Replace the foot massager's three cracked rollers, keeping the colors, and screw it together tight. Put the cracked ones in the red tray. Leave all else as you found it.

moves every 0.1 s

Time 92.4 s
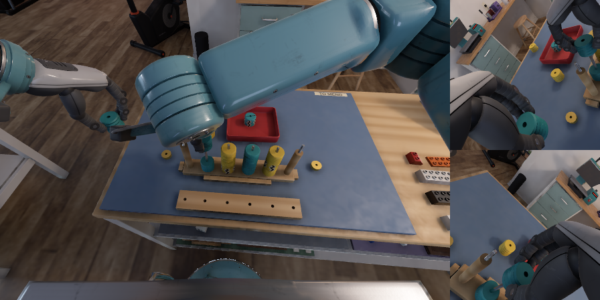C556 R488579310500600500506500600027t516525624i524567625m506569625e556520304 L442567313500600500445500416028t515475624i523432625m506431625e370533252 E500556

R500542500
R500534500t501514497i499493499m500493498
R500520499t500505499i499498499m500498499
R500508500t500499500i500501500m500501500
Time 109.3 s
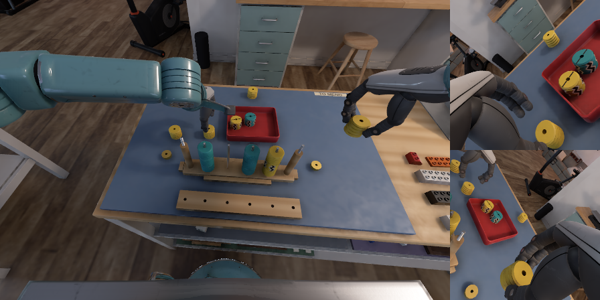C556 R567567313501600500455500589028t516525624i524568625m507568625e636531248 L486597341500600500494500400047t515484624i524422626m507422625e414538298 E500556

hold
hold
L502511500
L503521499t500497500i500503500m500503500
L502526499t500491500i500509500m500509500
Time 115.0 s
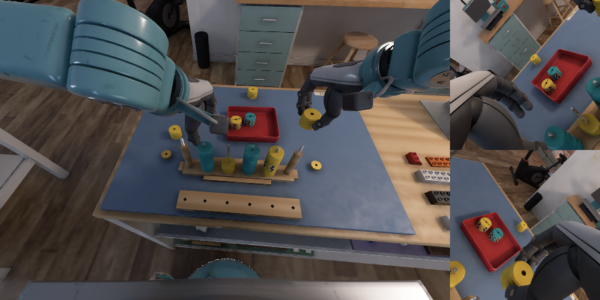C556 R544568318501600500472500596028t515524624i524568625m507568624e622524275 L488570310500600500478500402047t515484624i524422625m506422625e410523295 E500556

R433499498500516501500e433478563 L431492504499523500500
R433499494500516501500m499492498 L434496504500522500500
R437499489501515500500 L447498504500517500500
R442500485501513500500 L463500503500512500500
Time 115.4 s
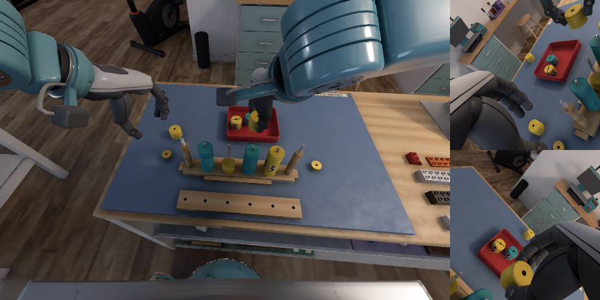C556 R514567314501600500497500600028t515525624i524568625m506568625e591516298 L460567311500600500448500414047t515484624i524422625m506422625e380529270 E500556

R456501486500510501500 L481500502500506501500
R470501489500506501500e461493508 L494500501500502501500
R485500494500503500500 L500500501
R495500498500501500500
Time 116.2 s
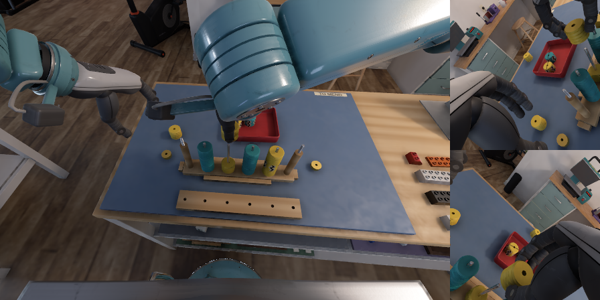C556 R502570310501600500505500600028t515525624i524568625m506568625e572514303 L457567312500600500445500416047t515484624i524422625m506422625e376530265 E500556

R498526498
R499526499
R500534500
R500543500
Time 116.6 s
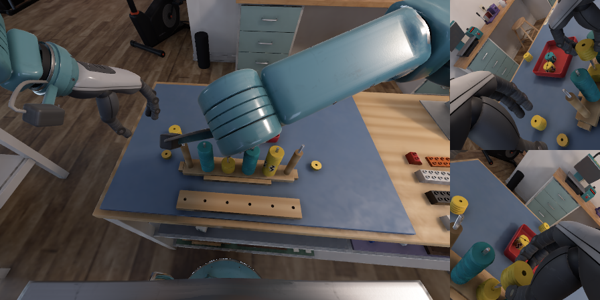C556 R502584309501600500505500600028t515525624i524568625m506568625e570521305 L457567312500600500445500416047t515484624i524422625m506422625e376530265 E500556

R500542500e495523504
R500534500t502514497i499492498m500494498e495517502
R500520500t501505499i500497499m500498499
R500508500t500499500i500501500m500501500
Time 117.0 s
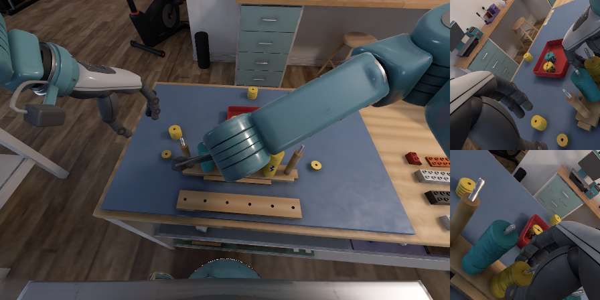C556 R502596309501600500505500600029t515524624i524568625m506568625e568530306 L457567312500600500445500416047t515484624i524422625m506422625e376530265 E500556

Rt500499500m500501500
Rt500498500i500502500m500502500
Rt500498500i500503500m500503500
Rt500495500i500507500m500507500
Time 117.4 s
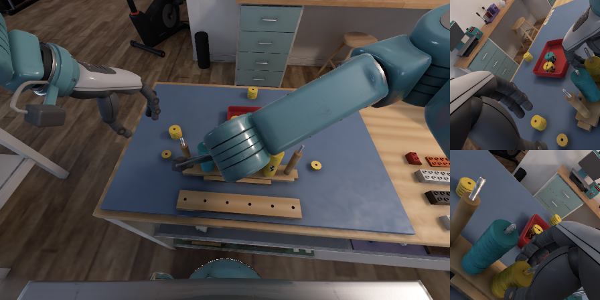C556 R502596309500600500505500600034t515521624i524571625m506571625e568530306 L457567312500600500445500416047t515484624i524422625m506422625e376530265 E500556

Rt500493500i500508500m500507500
Rt500495500
hold
R500499500
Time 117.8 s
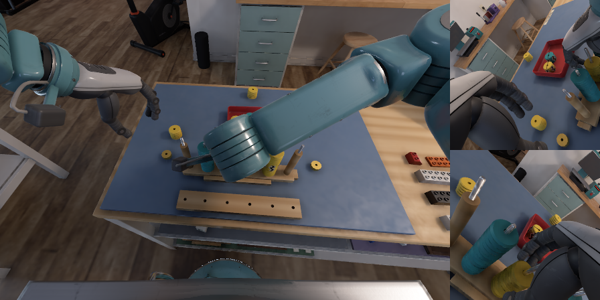C556 R502596309500600500505500600046t515516624i524578625m506577625e568530306 L457567312500600500445500416047t515484624i524422625m506422625e376530265 E500556

R500489500
R500476500 L500501501500499500500
R500464500 L501508508500494500500
R501457500e505472495 L503518518500486500500
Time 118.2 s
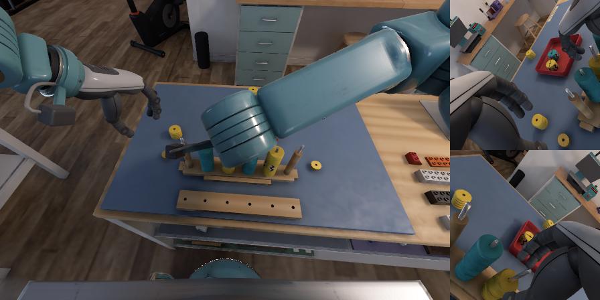C556 R502585309500600500505500600047t515516624i524578625m506577625e569525305 L457570314500600500451500413047t515484624i524422625m506422625e377530266 E500556

R506458502500499500500 L506532531500476500500
R512463504500498500500 L507542541500468500500e526514535
R530469508499494500500 L508547545500464500500e533518538
R548473510499490500500 L508546544501464500500e539521537
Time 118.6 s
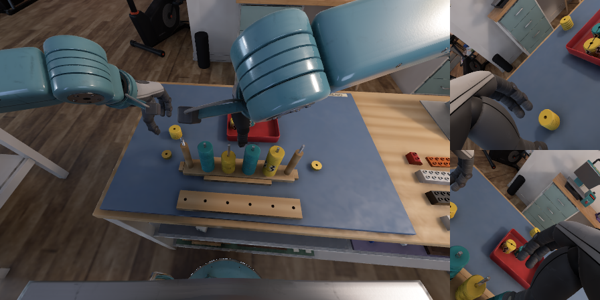C556 R511570312500600500499500600047t515516624i524578625m506577625e580515301 L460587331500600498494498400047t515484624i524422625m506422625e387536279 E500556

R560478509500488500500 L508537536501471501500
R565483506500488500500 L505526526501479501500
R566487502500487500500 L502514514501489500500
R567491499500486499500 L500506504501496500500
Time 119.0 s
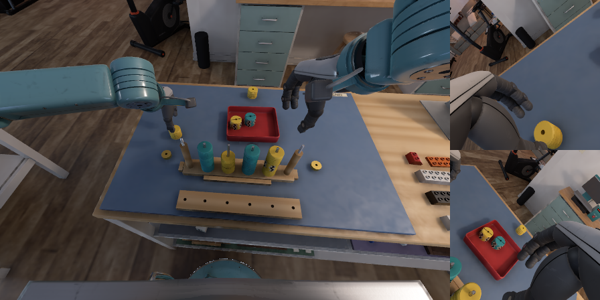C556 R538563314500600500480500598047t515516624i524578625m506577625e613518284 L461597340500600499520499402047t515484624i524422625m506422625e398543288 E500556

R568495495500486499500
R568498491500487500500
R565502487500487500500
R560507485500488499500
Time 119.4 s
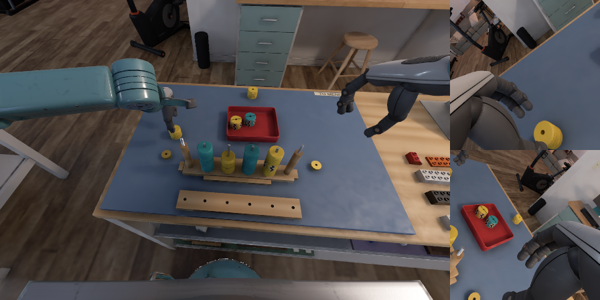C556 R566563311499600500461499592047t515516624i524578625m506577625e634529253 L461597340500600500520500402047t515484624i524422625m506422625e398543288 E500556

R544512487500491499500
R527515491500495499500
R513511496
R504504498499499499500
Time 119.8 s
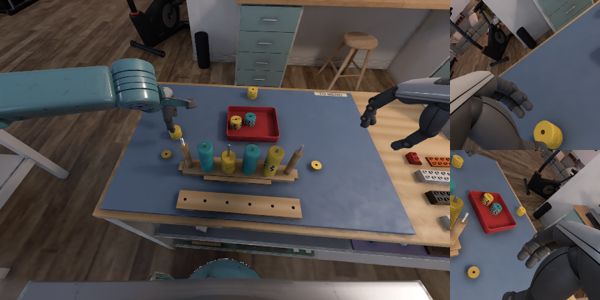C556 R576567308500600501455500589047t515516624i524578625m506577625e638534236 L461597340500600500520500402047t515484624i524422625m506422625e398543288 E500556

hold
R500500500500500500500
hold
hold
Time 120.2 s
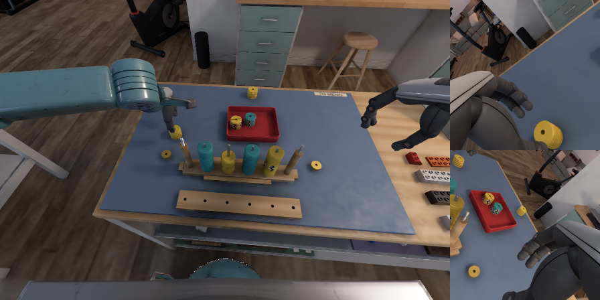C556 R577567308500600500455500589047t515516624i524578625m506577625e638534235 L461597340500600500520500402047t515484624i524422625m506422625e398543289 E500556

L501510500
L501521500t500497500i500503500m500503500
L501526500t500491500i500508500m500509500
L500523500t500498500i500503500m500502500
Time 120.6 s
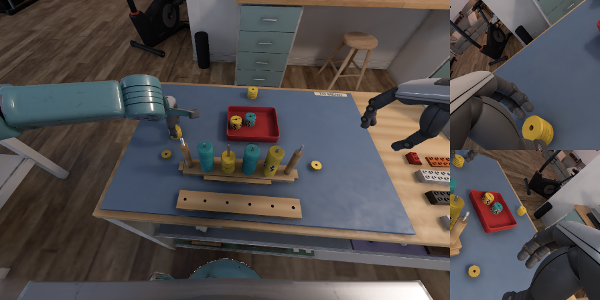C556 R577567308500600500455500589047t515516624i524578625m506577625e638534235 L461605340500600499520499402038t515479624i524427625m506427626e398547288 E500556

L500515500t500494499i499503499m500502499
Lt500499500i500502500m500502500
L500501500t500497500i500505500m500505500
Lt500498501i500503501
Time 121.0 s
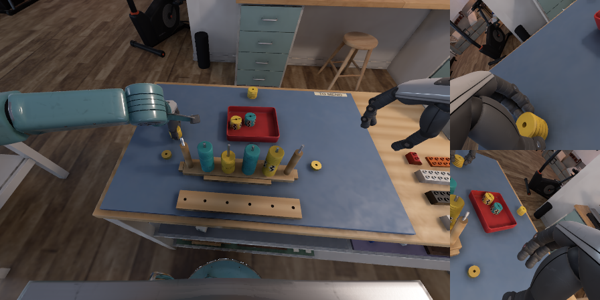C556 R576567308500600500455500589047t515516624i524578625m506577625e638534235 L461608340500600500520500402032t515477624i524430625m506430625e399549288 E500556

Lt500497500i500504500m500505500
Li500501499m500502499
L500498500t501489498i499504499m500505498
L500488499t501482495i499507498m500508497e499491501
L503475497500501500500t501481495e499485502
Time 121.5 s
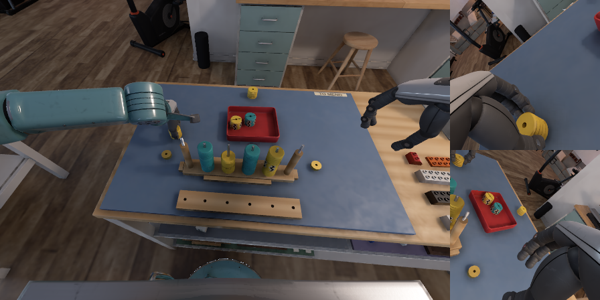C556 R577567308500600500455500589047t515516624i524578625m506577625e638534235 L461606340500600499520500402029t516475624i524432625m506431625e399547288 E500556

R500500500 L515463489500503500500t501481495i499509498m500511497e504482506
L527457480500505500500t501482495e512480510
L536456472500507500500t501484496i499508498m500510497e519480513
L541459467500508500500t501482495i499509498m499511496e525480515
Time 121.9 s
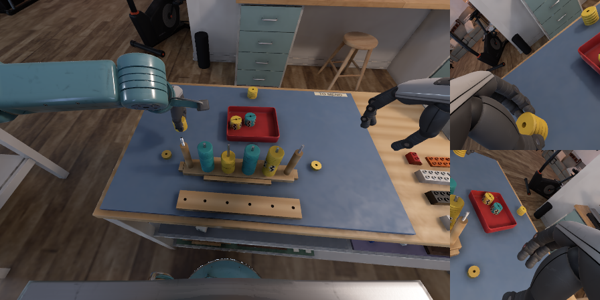C556 R576567308500600500455500589047t515516624i524578625m506577625e638534235 L469591334500600500515500401028t516474624i524433625m507431626e403539292 E500556

L544463465500508500500e533481517
L546465465500508500500e539480517
L545468465499509500500i499508498e541476514
L542472467499508500500e540467509
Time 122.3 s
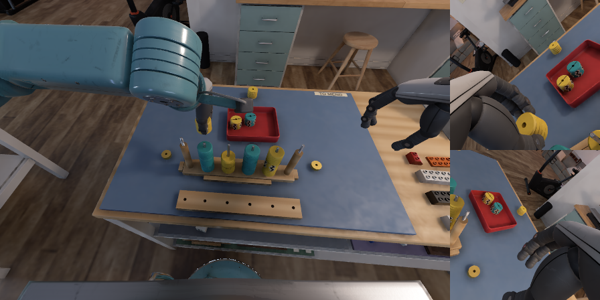C556 R576567307500600500455500589047t515516624i524578625m506577625e638534235 L491574318500600500501500400027t516475624i524433625m506431625e418530299 E500556

L533479474500506500500e532467504
L523486482500505500500e522473500
L512493491t501485496i499507498m500509497e511485499
Lt500488497i499505499m500508498e504494499
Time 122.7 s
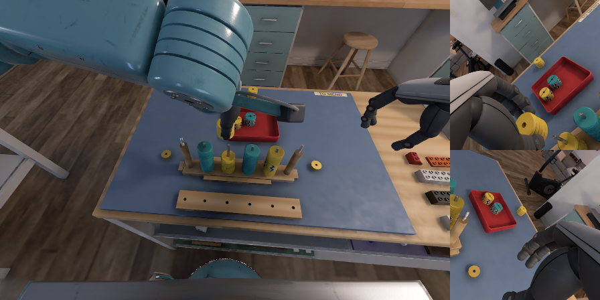C556 R576567308500600500455500589047t515516624i524578625m506577625e638534236 L502567310500600500494500400027t516475624i524433625m506431625e428519300 E500556

hold
hold
hold
L502509499
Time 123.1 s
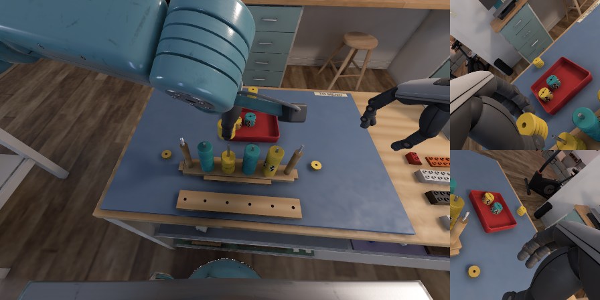C556 R576567308500600500455500589047t515516624i524578625m506577625e638534236 L502567310500600500494500400028t515475624i524433625m506431626e428519300 E500556

L503519499
L503522499
L502521499
L501523499
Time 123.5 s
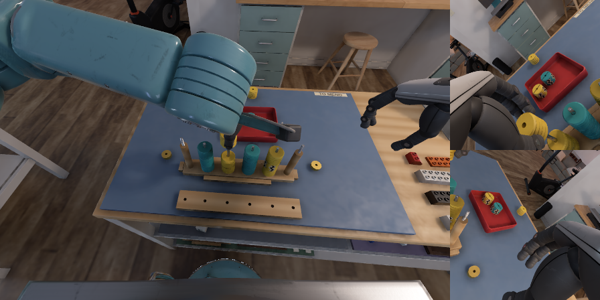C556 R576567308500600500455500589047t515516624i524578625m506577625e638534236 L503576310500600500494500400028t515475624i524433625m506431626e430524301 E500556

L500528500
L500527500
L500523500t500490498i499504499m500506498e502511501
L500515500t500497500i500501500m500502500
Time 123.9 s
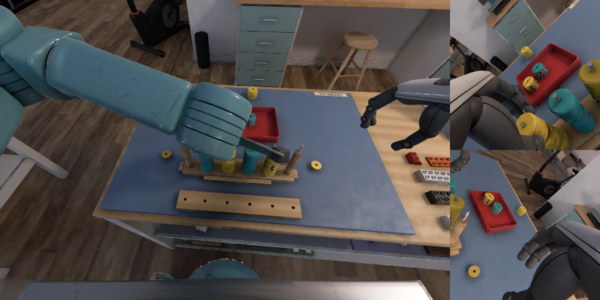C556 R576567308500600500455500589047t515516624i524578625m506577625e638534235 L503587310500600500494500400028t515475624i524433625m506431626e431530302 E500556

Lt500501500i500499500m500499500
L500501500t500501500i500498500m500498500
Lt500501500i500497500m500498500
Lt500502500i500497500m500497500
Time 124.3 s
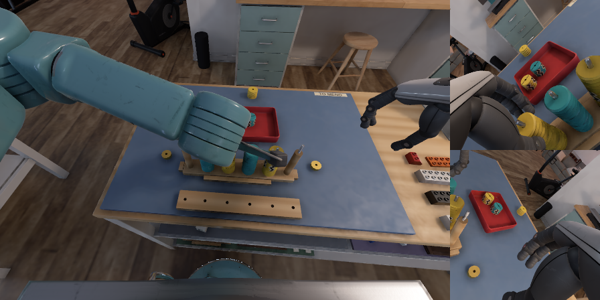C556 R576567308500600500455500589047t515516624i524578625m506577625e638534236 L503588310500600500494500400032t515477624i524431625m506429626e431531302 E500556

Lt500506500i500494500m500494500
Lt500507500i500493500m500493500
Li500494500m500495499
hold
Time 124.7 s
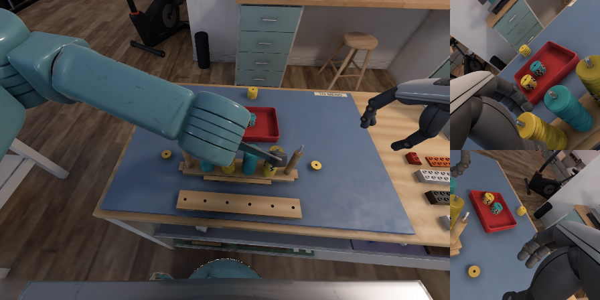C556 R576567308500600500455500589047t515516624i524578625m506577625e638534236 L503588310500600500494500400045t515483624i524424625m506423626e431531302 E500556

Lt500501500
L500491500
L500478500
L503469500
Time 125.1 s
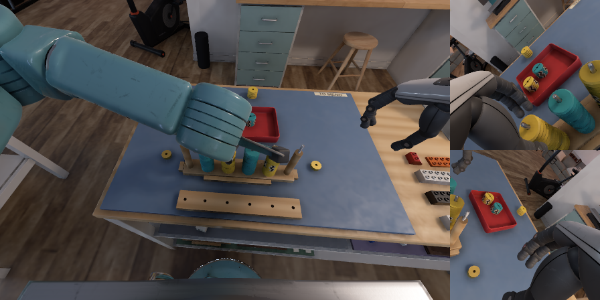C556 R576567308500600500455500589047t515516624i524578625m506577625e638534235 L503586310500600500494500400047t515484624i524423625m506422625e430529302 E500556

L506467500
L523472498e524480499
L543480496
L554492495
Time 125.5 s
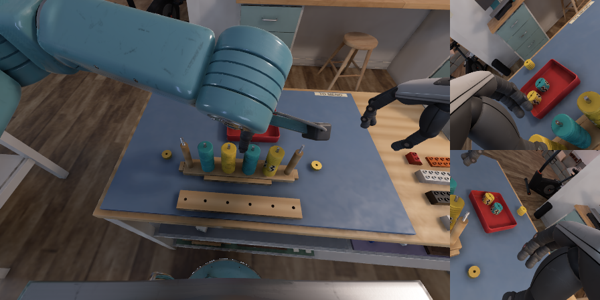C556 R577567308500600500455500589047t515516624i524578625m506577625e638534236 L513572309500600500494500400047t515484624i524423625m506422625e440521302 E500556

L554505495
L540518496
L521528498t500498500i500501500m500501500
L507533499t500493500i500507500m500506500e508515500
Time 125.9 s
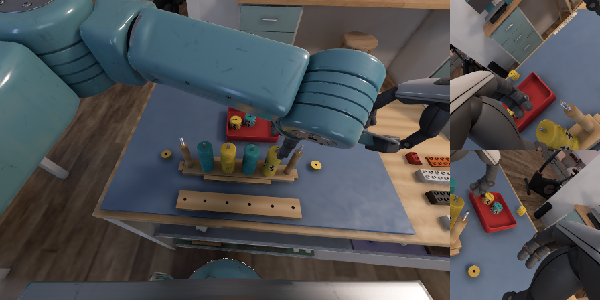C556 R576567308500600500455500589047t515516624i524578625m506577625e637534236 L529578308499600500494500400047t515484624i524423625m506422625e457525301 E500556

L501532500t500489500i500511500m500511500e503518501
L500522500t500496500i500502500m500501500e500521502
L500511500i500501500m501500500e498517502
Lt500498500i500502500m500501500e498509501
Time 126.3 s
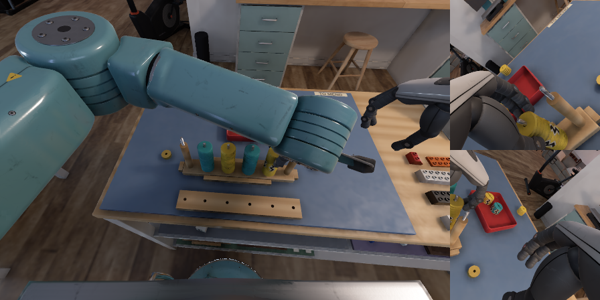C556 R576567307500600500455500589047t515516624i524578625m506577625e638534235 L530588307500600500494500400035t515478625i524428625m506427625e458532301 E500556

Lt501490498i499507499m500507499
Lt500499500i500501500m500501500
Lt500499500i500501500m501500500
Lt500492498i500505499m500503499
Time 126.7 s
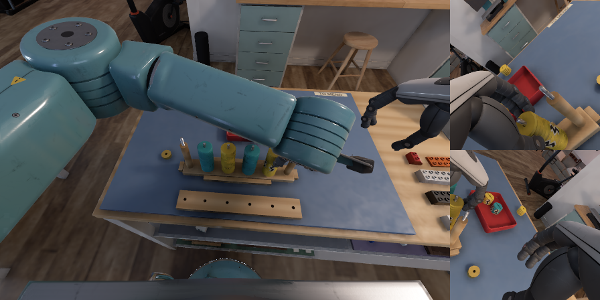C556 R576567308500600500455500589047t515516624i524578625m506577625e638534235 L530588308500600500494500400031t515476624i524431625m506429625e458533302 E500556

L499492500t501483496i499509498m500508498
L500480500t502480494i499510497m499509497
L500469500t502481495
L499462500t502481495i498510497m499509497e498468497
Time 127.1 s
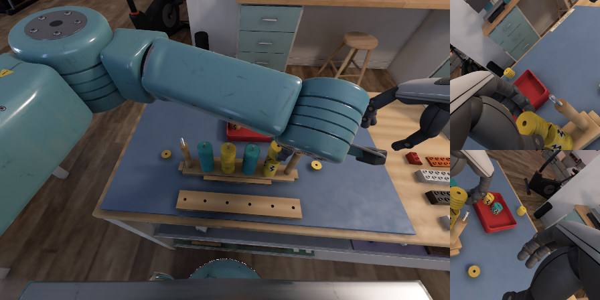C556 R576567308500600500455500589047t515516624i524578625m506577625e638534235 L530580308500600500494500400028t515474624i524432625m506430625e457530301 E500556

R493499508500502500500 L493464501500501500500e490458496
R484498518500505500500 L485471501500503500500e482462496
R468498527500510500500 L469481503499508500500i499510498e461479501
R453498531500516500500e481482571 L452487505499512500500e440493503
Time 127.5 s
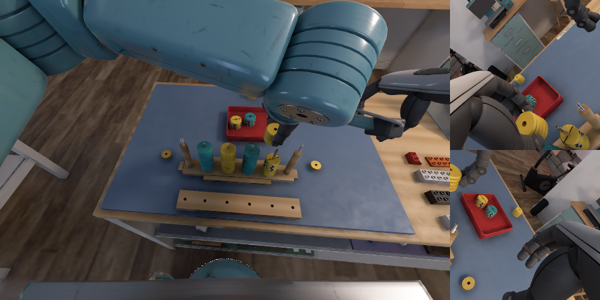C556 R569567314500600500462500592047t515516624i524578625m506577625e635532248 L523568308500600500489500401028t515474624i523432625m506431625e448516301 E500556

R439499522500520500500e469477580 L440492505500514500500e426500499
R432501507501522499500e455475581 L435496505500515501500e420510493
R433508488501521500500e446479574 L435499504500516501500
R439515475501519501500 L435501505499515500500
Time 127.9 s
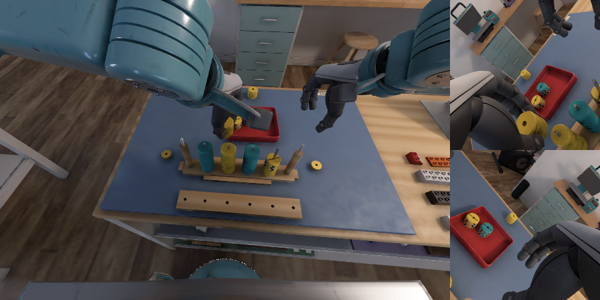C556 R543568317501600500491500600047t515516624i524578625m506577625e617522280 L497566309500600500467500406028t515474624i524432625m506431625e415519296 E500556

R455522472500514501500 L436502505499515500500
R473528479500508500500 L439503505499514501500
R489537489500504500500 L451503504500511501500
R497546496t500502500i500499500 L466502503500508500500
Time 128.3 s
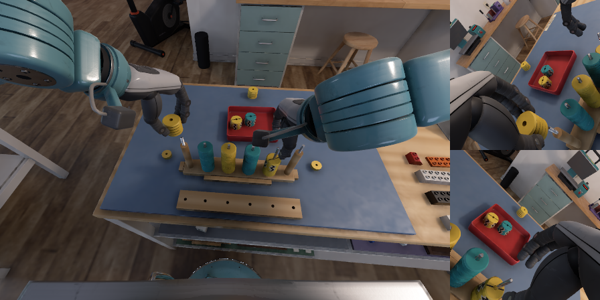C556 R530580308501600501505499600047t515516624i524578625m506577625e600524295 L472567311500600500449500414028t515474624i524432625m506431625e387526279 E500556

R500545499t500507500i500493500m500494500e497526505 L481502502500505500500
R500537500t500511500i500488500m500489500e498520503 L492501502
R500523500t500504500i500498500m500498500 L498500501500500501500
R500510500t500499500i500499500m501500500
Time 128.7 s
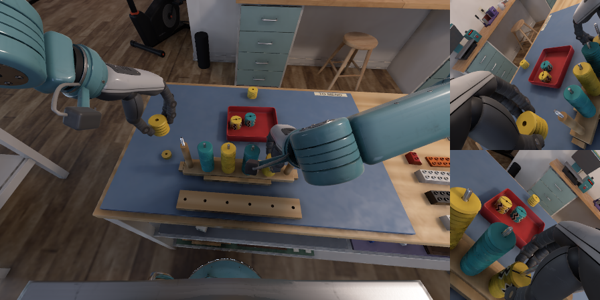C556 R530595308501600500505500600032t515523624i524570626m506570625e598534297 L467567311500600500445500416028t515474624i524432625m506431625e382528274 E500556

R500502500t500502500i499498500m500499500
Rt501510498i499492499m500493499
R500500500t501518496i499489498m500490498
Rt502518495i499490497m500491497
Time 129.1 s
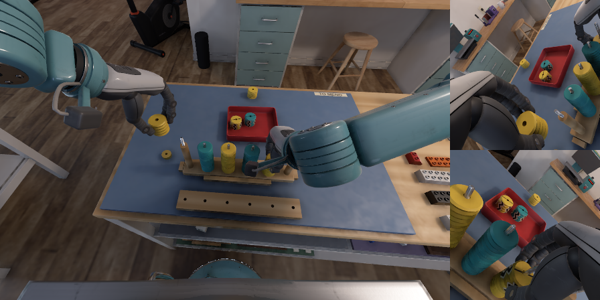C556 R529596308501600500505500600029t515524624i524569625m506569625e598534297 L467567311499600500445500416028t515474624i524432625m506431625e382528274 E500556

Rt501519495i499489497m500491497
R500492500
R500480500
R500467500
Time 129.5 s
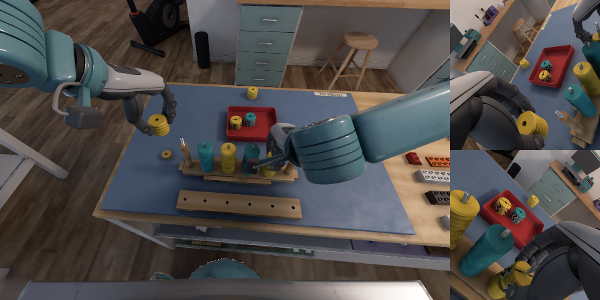C556 R529592308501600500505500600028t515525624i524568625m507568625e599532297 L467567311499600500445500416028t515474624i524432625m506431625e382528274 E500556

R500458500e504473496
R500456500e504469494
R500460500
R501472507
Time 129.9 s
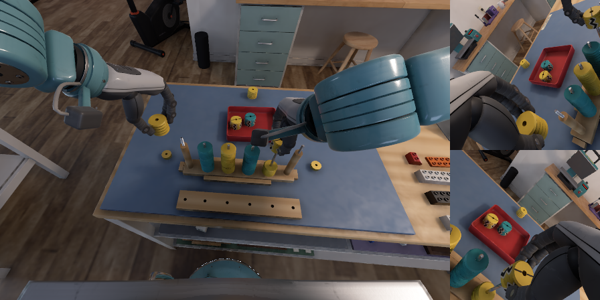C556 R529575308501600501505499600028t515525624i524568625m507568625e600521294 L467567311500600500445500416028t515474624i524432625m506431625e382528274 E500556

R502487518 Lt501481495
R503504533
R503518544
R504528551
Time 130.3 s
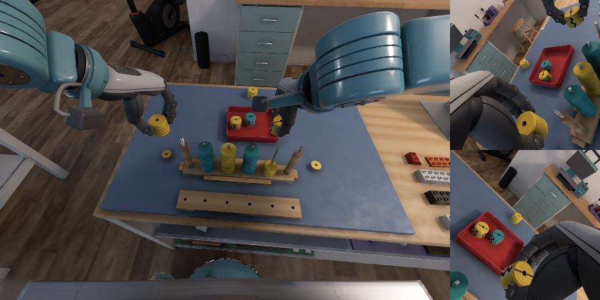C556 R530575320501600500505500600028t515525624i524568625m507568625e602523294 L467568311499600500445500416028t515474624i524432625m506430625e382528274 E500556

R504534554e498521505
R504537552t503519495e495519506
R504536549e492518507
R503530539e492516506
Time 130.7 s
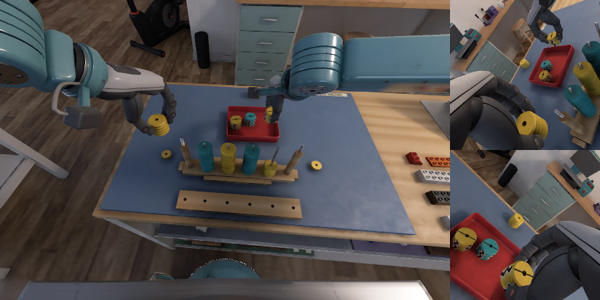C556 R531587339501600499505501600028t515525624i524568625m507568625e600531296 L467567311499600500445500416028t515474624i524432625m506430625e382528274 E500556

R503523528e494513504
R501513516
hold
R500501501
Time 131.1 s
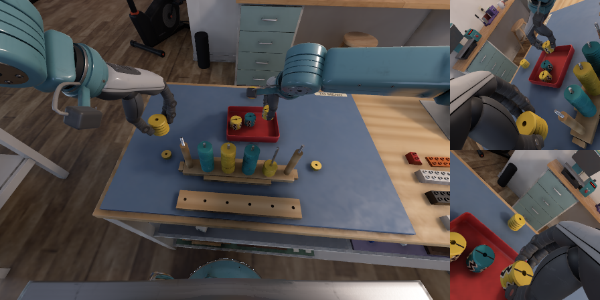C556 R532595350501600500505500600028t516525624i524568625m507568625e597534297 L467567311499600500445500416028t515474624i524432625m506430625e382528274 E500556

hold
R500501500
R500509500
R500520500
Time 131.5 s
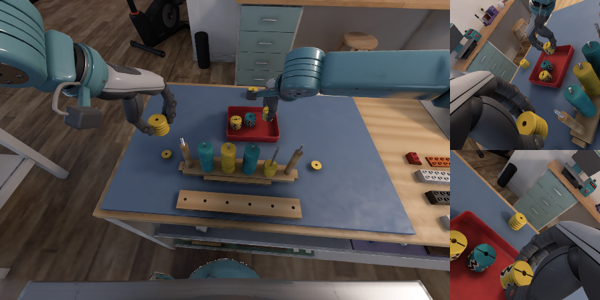C556 R532598350501600500505500600028t516525624i524568625m507568625e597535298 L467567311499600500445500416028t515474624i524432625m506430625e382528274 E500556

R500526500
R500527500t502517496i499491498m499493498
R500519500t501508498i499496499m500497499
R500509500t500499500i500501500m500501500
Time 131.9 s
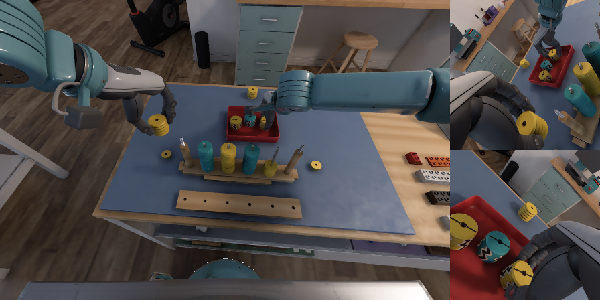C556 R532607350501600500505500600029t516524624i524569625m506568625e597541298 L467567311499600500445500416028t515474624i524432625m506430625e382528274 E500556

hold
Rt500498500i500502500m500502500
R500501500t500498500i500502500m500502500
Rt500496500i500504500m500504500
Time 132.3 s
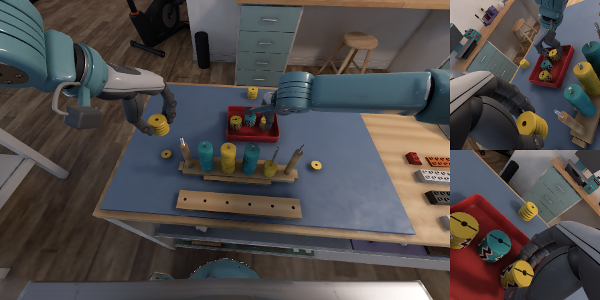C556 R532607350501600500505500600034t516522624i524571625m507571625e596541298 L467567311499600500445500416028t515474624i524432625m506430625e382528274 E500556

Rt500495500i500505500m500506500
Rt500496500
Ri500503500
R500493500t500498500i500503500m500503500e501494500
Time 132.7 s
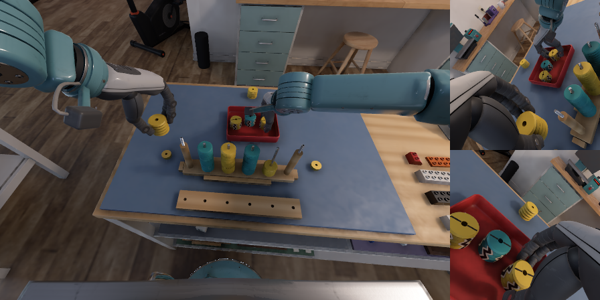C556 R532607350501600500505500600043t515518624i524575625m507576625e596542298 L467567311499600500445500416028t515474624i524432625m506430625e382528274 E500556

R500481500e502487500
R499474505e500484501
R497474516
R493480533
